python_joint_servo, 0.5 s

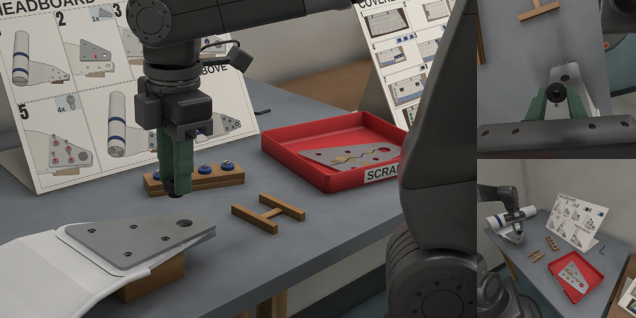R joints -53 4 100 0 75 -39, 305 219 110, 1 0 -100, -100 -4 -1, 30. Torso joints 319. Base. Camera -519 575 530, 81 -44 -40, -47 -88 1
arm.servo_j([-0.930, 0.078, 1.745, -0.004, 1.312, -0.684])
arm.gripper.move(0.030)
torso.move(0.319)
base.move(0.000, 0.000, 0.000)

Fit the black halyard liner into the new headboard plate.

arm.servo_j([-0.964, 0.047, 1.789, 0.001, 1.304, -0.651])
arm.gripper.move(0.000)
